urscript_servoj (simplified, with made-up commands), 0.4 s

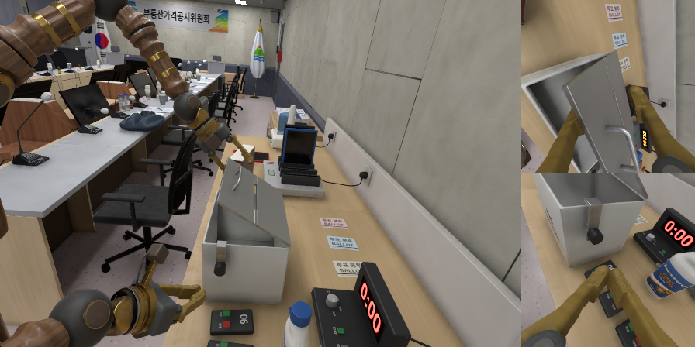R joints 62 12 86 84 -156 -23 44, 510 153 168, 44 75 -50, 86 -51 0, 0. L joints 150 46 -14 109 14 12 -144, 508 500 296, 66 11 -74, 73 12 67, 56. Torso joints 493. Camera 652 -217 607, -10 91 -41, 99 15 8
right: servoj([1.0766, 0.2071, 1.5047, 1.4597, -2.7217, -0.4077, 0.7705])
right: rq_move(255)
left: servoj([2.6228, 0.8041, -0.2492, 1.9010, 0.2392, 0.2093, -2.5198])
left: rq_move(113)
set_torso([0.493])

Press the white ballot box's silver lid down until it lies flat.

right: servoj([1.0752, 0.2081, 1.5057, 1.4621, -2.7236, -0.4094, 0.7710])
left: servoj([2.5565, 1.0389, -0.2122, 1.9895, 0.0497, 0.4154, -2.5507])
